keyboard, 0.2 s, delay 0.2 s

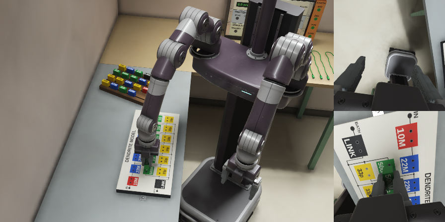R -30 1195 994, 1 100 0, -99 1 11, 18. L 281 1015 749, 0 100 0, -80 0 60, 94. Base. Camera 1270, 3 67 74, 100 -4 0

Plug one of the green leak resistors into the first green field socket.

R> f4 x17
